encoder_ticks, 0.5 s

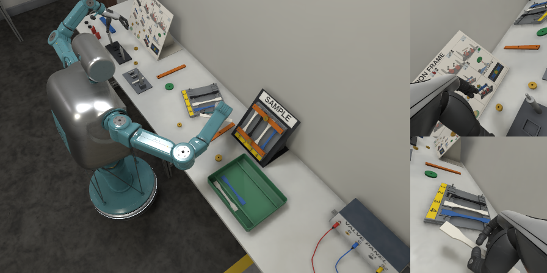R joints 93 66 -77 90 107 -65 -17, 546 -319 69, -17 13 -98, 76 65 -5, 0, tips 18 35 107, 19 56 108, 6 43 69. L joints -7 78 52 103 94 -88 -13, 428 503 172, 0 0 -100, -94 33 0, 96, tips 15 12 123, 21 -106 124, 4 -106 125. Torso joints 211. Base. Camera -35 -1043 1281, 32 45 -83, 81 -59 0
3104,2802,1177,3072,3271,1308,1852,0,18,35,107,19,56,108,6,43,69,1971,2937,2640,3219,3118,1049,1903,96,15,12,123,21,-106,124,4,-106,125,211,0,0,2048

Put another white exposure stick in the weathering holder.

3112,2560,1172,2936,3269,1289,1788,0,18,36,106,19,54,107,6,43,69,1970,2936,2640,3219,3118,1050,1902,96,15,12,123,21,-106,124,4,-106,125,211,0,0,2048
